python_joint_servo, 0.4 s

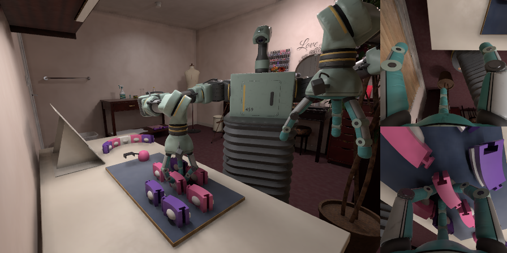R joints 80 43 -79 100 -136 117 -69, 510 -230 56, 0 0 -100, -8 -100 0, 30, tips 0 -22 144, 23 15 146, -18 7 143. L joints 111 27 -97 82 -111 117 -74, 547 145 232, 0 0 -100, 0 -100 0, 142, tips 0 82 147, 71 -41 147, -71 -41 147. Torso joints 254. Base. Camera 1026 6 356, -91 -35 -22, -35 94 -2
right.servo_j([1.388, 0.746, -1.371, 1.741, -2.381, 2.045, -1.196])
right.gripper.move(0.030)
right.move_thumb(0.000, -0.022, 0.144)
right.move_index(0.023, 0.015, 0.146)
right.move_middle(-0.018, 0.007, 0.143)
left.servo_j([1.937, 0.466, -1.695, 1.427, -1.940, 2.039, -1.298])
left.gripper.move(0.142)
left.move_thumb(0.000, 0.082, 0.147)
left.move_index(0.071, -0.041, 0.147)
left.move_middle(-0.071, -0.041, 0.147)
torso.move(0.254)
base.move(0.000, 0.000, 0.000)

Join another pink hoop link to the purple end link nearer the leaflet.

right.servo_j([1.416, 0.748, -1.373, 1.742, -2.368, 2.067, -1.207])
right.gripper.move(0.015)
right.move_thumb(0.000, -0.013, 0.141)
right.move_index(0.007, 0.001, 0.137)
right.move_middle(-0.007, 0.010, 0.140)
